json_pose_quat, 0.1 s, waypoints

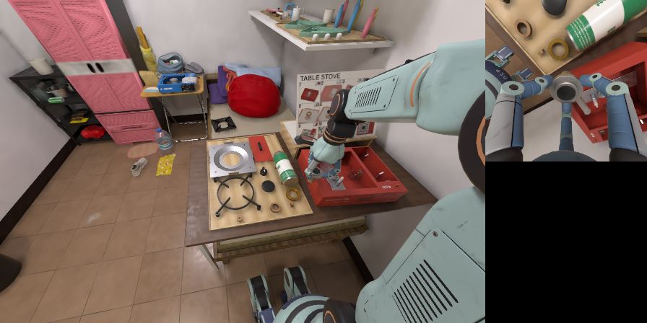R 353 -133 158, 0 1 -100, 40 -92 -1, 46, tips 0 -31 146, 27 16 146, -27 16 146. Base. Camera 58 194 610, 65 -14 -74, -21 -98 0
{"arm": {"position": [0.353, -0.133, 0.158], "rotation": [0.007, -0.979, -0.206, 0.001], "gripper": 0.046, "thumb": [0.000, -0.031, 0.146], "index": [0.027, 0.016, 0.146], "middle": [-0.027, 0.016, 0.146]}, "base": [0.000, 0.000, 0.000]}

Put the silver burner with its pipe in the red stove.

{"arm": {"position": [0.378, -0.231, 0.161], "rotation": [0.003, -0.976, -0.216, 0.003], "gripper": 0.032, "thumb": [0.000, 0.001, 0.130], "index": [-0.010, -0.006, 0.122], "middle": [0.010, -0.007, 0.122]}, "base": [0.001, 0.001, 0.000]}
